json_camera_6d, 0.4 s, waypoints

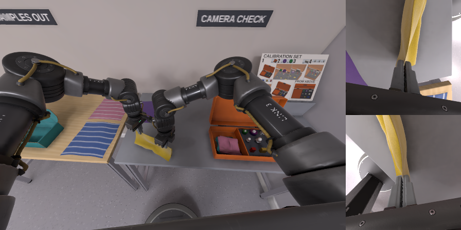R -37 162 613, -1 71 70, 50 -60 62, 2. L -191 98 675, -1 71 70, -50 60 -62, 2. Base. Head -5 46. Camera 660, 0 -69 -72
{"right": {"position": [-0.037, 0.162, 0.613], "rotation": [-0.864, -0.358, 0.353, 0.503, -0.603, 0.619], "gripper": 0.002}, "left": {"position": [-0.191, 0.098, 0.675], "rotation": [0.864, 0.362, -0.350, -0.503, 0.602, -0.620], "gripper": 0.002}, "base": [0.000, 0.000, 0.000], "head": [-0.087, 0.804]}

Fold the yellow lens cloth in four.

{"right": {"position": [-0.018, 0.164, 0.664], "rotation": [-0.865, -0.364, 0.346, 0.501, -0.578, 0.644], "gripper": 0.000}, "left": {"position": [-0.171, 0.100, 0.726], "rotation": [0.864, 0.363, -0.350, -0.503, 0.581, -0.640], "gripper": 0.001}, "base": [0.000, 0.000, -0.001], "head": [-0.087, 0.804]}
